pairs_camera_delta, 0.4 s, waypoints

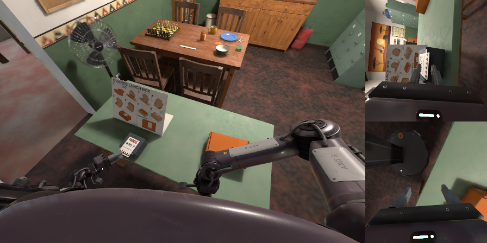R 88 331 651, 1 57 82, -9 -82 57, 80. L -362 195 794, 70 -38 60, -13 76 64, 26. Base. Camera 850, 0 -56 -83

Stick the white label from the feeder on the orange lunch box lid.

R: position x=+0 y=+0 z=+0 rotation rx=+0.1 ry=+0.0 rz=+0.0 | L: position x=+13 y=-9 z=+11 rotation rx=-0.1 ry=-0.1 rz=+0.0 | base forward=+0 left=+0 turn_left=+0.0
